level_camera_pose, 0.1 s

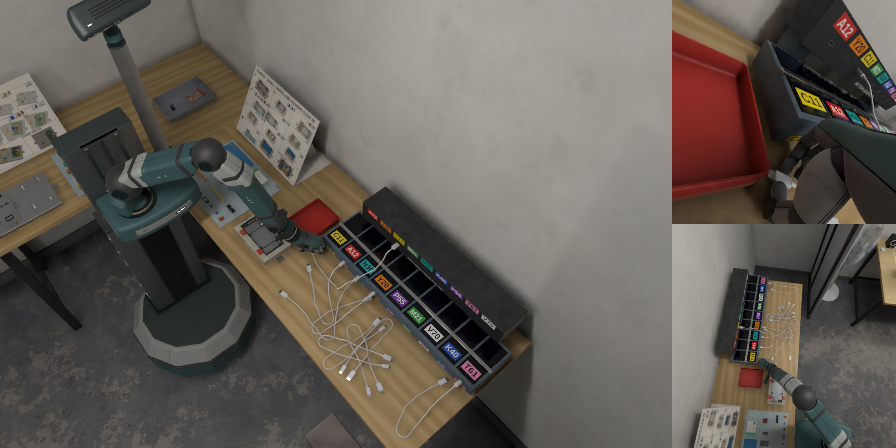R -136 1707 1065, 0 100 0, 100 0 -10, 5, tips 18 31 107, 18 58 108, 6 43 74. Base. Camera 1703, -2 82 57, 100 3 0
R466927516500600500600500490005t500500500i500500500m500500500 B500500500

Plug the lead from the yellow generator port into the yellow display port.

R466927516500600500600500490000t501508496i501495497m500500497
